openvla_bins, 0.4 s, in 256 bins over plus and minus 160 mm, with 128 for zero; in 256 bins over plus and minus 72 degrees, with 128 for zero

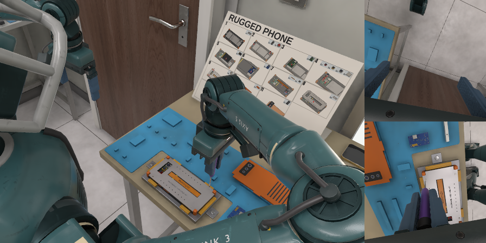R 70 101 691, -3 73 68, -65 51 -57, 14. L -275 -93 811, -4 72 69, -82 -42 38, 110. Base. Camera 1495, 3 -73 -68

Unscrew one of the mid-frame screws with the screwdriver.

128 128 128 128 115 117 0 128 128 128 128 128 128 255 128 128 128
